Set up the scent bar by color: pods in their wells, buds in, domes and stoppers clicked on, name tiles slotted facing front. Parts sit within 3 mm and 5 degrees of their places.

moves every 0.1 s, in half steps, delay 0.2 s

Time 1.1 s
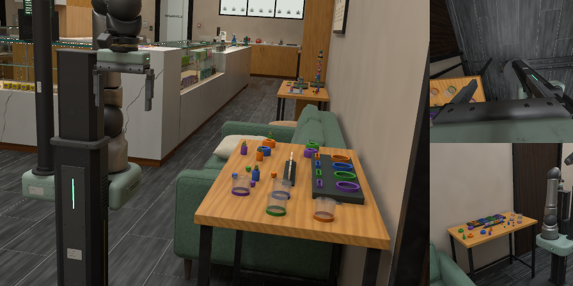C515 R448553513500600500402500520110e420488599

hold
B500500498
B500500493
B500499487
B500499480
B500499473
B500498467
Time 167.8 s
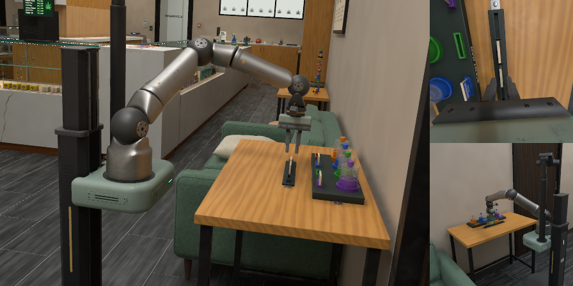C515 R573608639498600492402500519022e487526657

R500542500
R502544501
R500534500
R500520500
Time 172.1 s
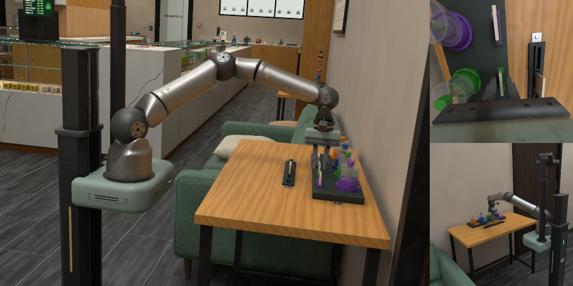C515 R592614613498600491402500519022e508537643

R483454508506500499500
R456444521514500497500
R433452534522500496500
R417474543528500495500e425414490
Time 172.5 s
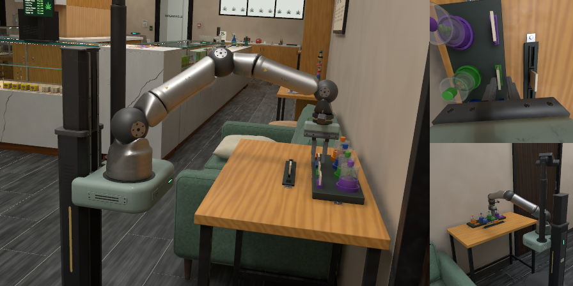C515 R589607614499600495402500519022e506533643

R421498538527498496500e434430486
R439518529521498497500
R467528516511500498500
R489526505
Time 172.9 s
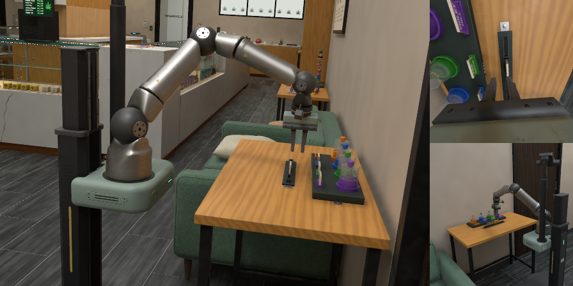C515 R573603623503599514402500519022e491516642

R499518502
R500510500
R500504500
hold
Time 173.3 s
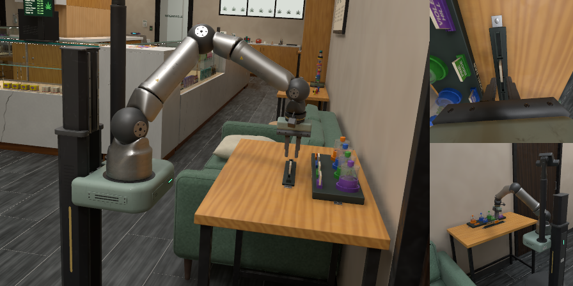C515 R570608624504599517402501519022e489515642

hold
hold
R500520500
R501540498
R501544498
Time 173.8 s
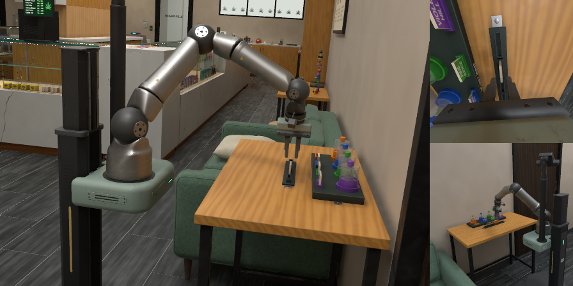C515 R570608624504599517402501519022e489515642

R500534500
R499520502
R500508500
hold
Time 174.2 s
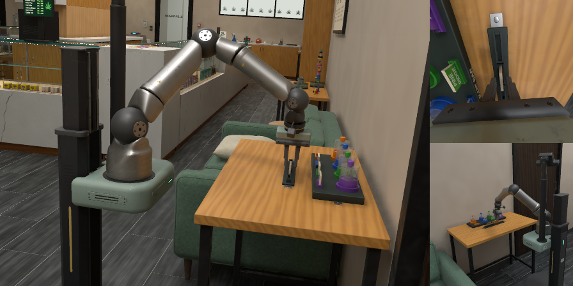C515 R570617624503599517402500519022e492519643

hold
R500498500502500501478
hold
R500500500500500500500
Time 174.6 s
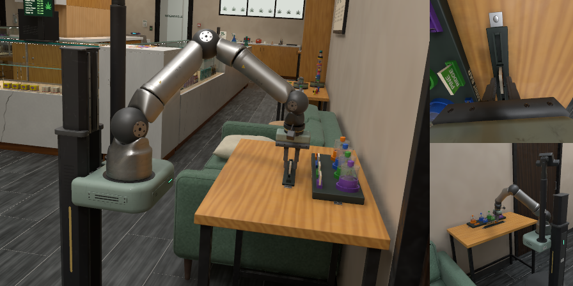C515 R570617624504599517402500519022e492519643

hold
R500498500
R500482500
R504462505
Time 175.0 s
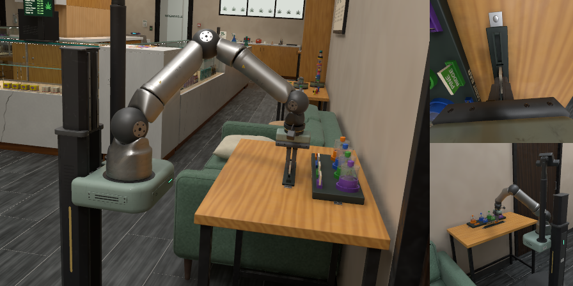C515 R570617624503598517402500519005e493519643

R521452526
R540454552
R554466571
R560480579
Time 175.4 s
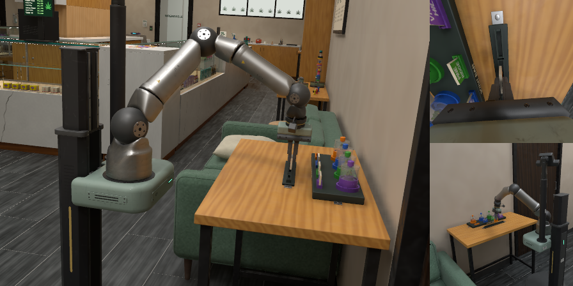C515 R572610626504598517402500519005e491517643

R562488586
R562488586
R563486585501502498500
R564488583e546568510
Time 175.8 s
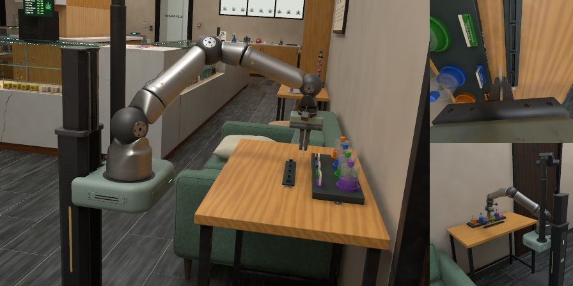C515 R586604646503599517402500519005e498528648

R563494582
R556506574
R533522544
R511534515
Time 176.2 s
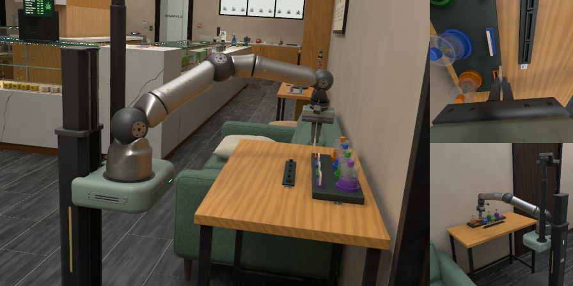C515 R599602662503599516402500520005e506540649

R502522501
R500510500
hold
R500502500
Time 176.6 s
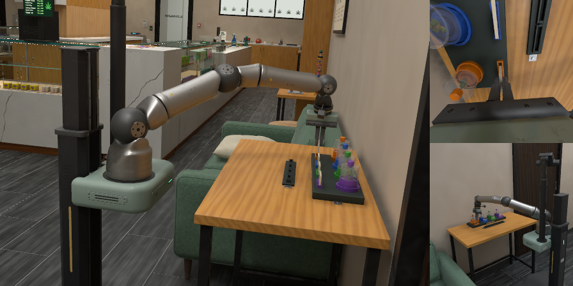C515 R603607668504598517402500520005e511547648

hold
hold
hold
R501512498
R501524498499498502500
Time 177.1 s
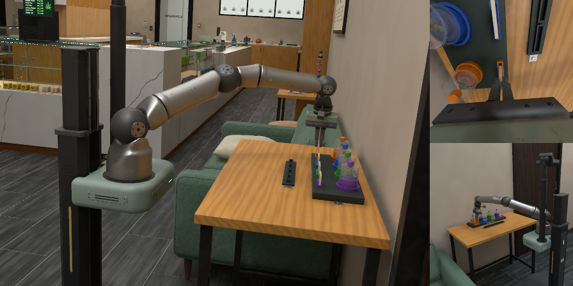C515 R603608668504598517402500520005e511547648

R502528501
R502522501
R500512500
hold
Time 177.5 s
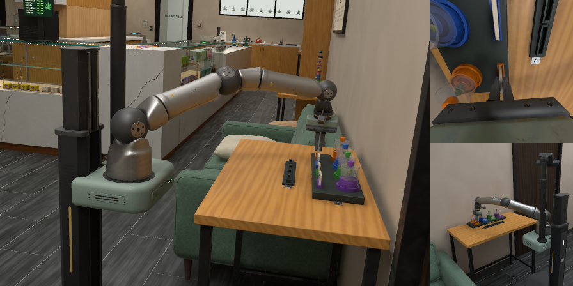C515 R603613668503599517402500519005e512549648

hold
R500500500
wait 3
R500500500500500500517
hold
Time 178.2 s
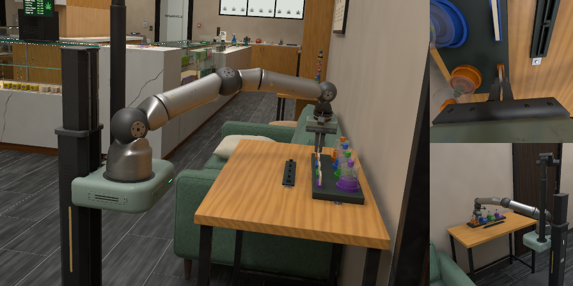C515 R603613668503599517402500519005e512550649

hold
hold
R500494500
R500476500
R500450500500500500517
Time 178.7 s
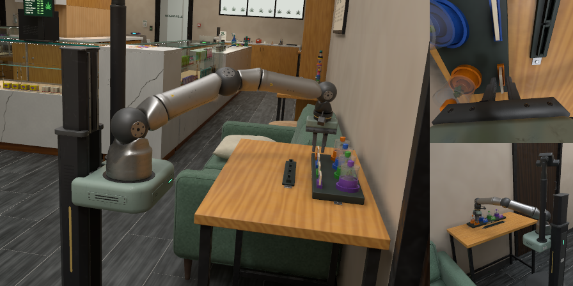C515 R603613668503599517402500519022e512550649

R500420500
R494402498500500500540
R480400494500500500524
R460410487500500500516
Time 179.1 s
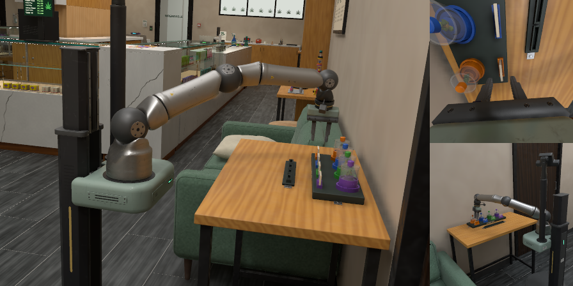C515 R603600668503599517402500519053e512547646

R431434480
R414458473500500500512
R420474475
R437482479
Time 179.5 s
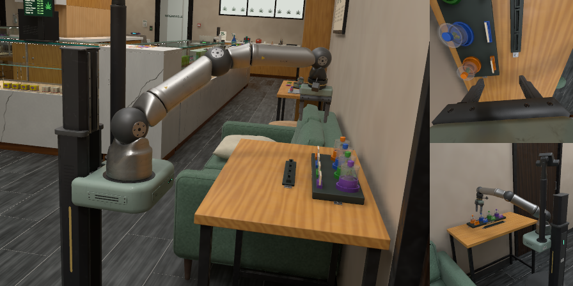C515 R589582664503598517402500519090e497528650

R459490486
R477494491
R489498498
hold
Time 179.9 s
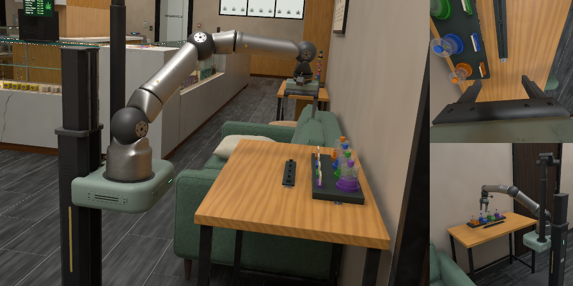C515 R580579660504598517402500519090e488521651

hold
R500500500
hold
hold
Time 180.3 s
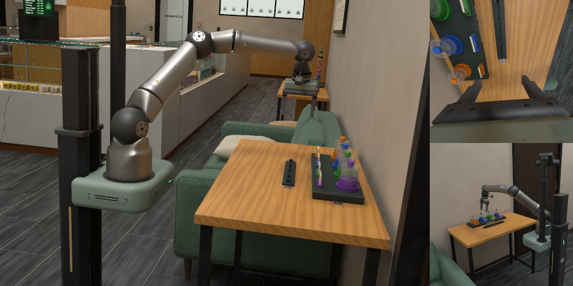C515 R579579660503599517402500519090e486520651

hold
hold
hold
hold
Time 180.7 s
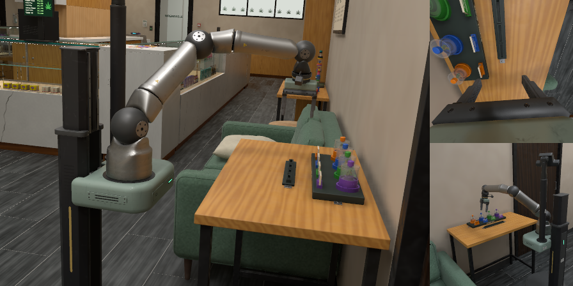C515 R579579660503599517402500519090e486520651

hold
hold
hold
hold
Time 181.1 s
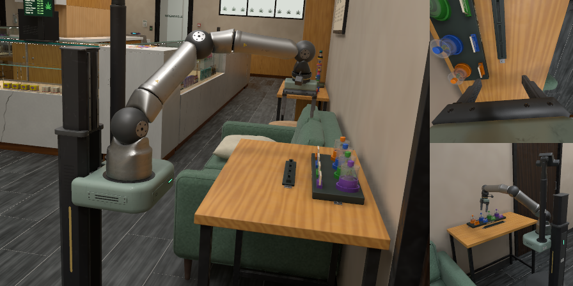C515 R579579660503599517402500519090e486520651

done
